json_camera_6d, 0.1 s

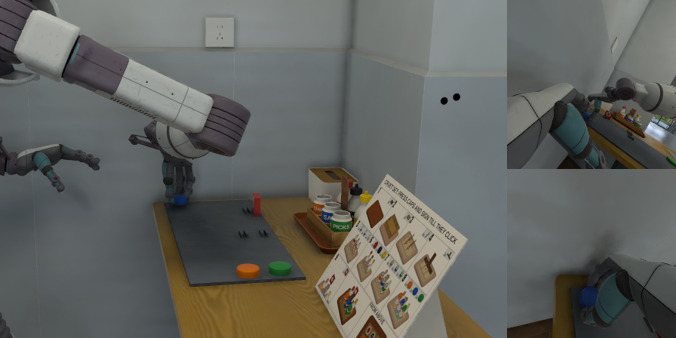R -227 80 2201, -2 97 25, 39 -22 89, 45, tips 21 25 153, 34 89 154, 9 91 154. L -491 14 2050, 84 48 -26, -50 47 -73, 119, tips 21 14 152, 30 -130 154, 6 -130 154. Base. Camera 672, 2 -97 -25
{"right": {"position": [-0.227, 0.080, 2.201], "rotation": [-0.919, -0.120, 0.375, 0.393, -0.220, 0.893], "gripper": 0.045, "thumb": [0.021, 0.025, 0.153], "index": [0.034, 0.089, 0.154], "middle": [0.009, 0.091, 0.154]}, "left": {"position": [-0.491, 0.014, 2.050], "rotation": [0.232, -0.737, -0.635, -0.496, 0.472, -0.729], "gripper": 0.119, "thumb": [0.021, 0.014, 0.152], "index": [0.030, -0.130, 0.154], "middle": [0.006, -0.130, 0.154]}, "base": [0.000, 0.000, 0.000]}

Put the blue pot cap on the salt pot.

{"right": {"position": [-0.199, 0.059, 2.182], "rotation": [-0.931, -0.117, 0.346, 0.365, -0.230, 0.902], "gripper": 0.030, "thumb": [0.022, 0.038, 0.151], "index": [0.033, 0.082, 0.153], "middle": [0.009, 0.084, 0.152]}, "left": {"position": [-0.490, 0.013, 2.050], "rotation": [0.232, -0.737, -0.635, -0.496, 0.472, -0.729], "gripper": 0.119, "thumb": [0.021, 0.014, 0.152], "index": [0.030, -0.130, 0.154], "middle": [0.006, -0.130, 0.154]}, "base": [0.000, 0.000, 0.000]}
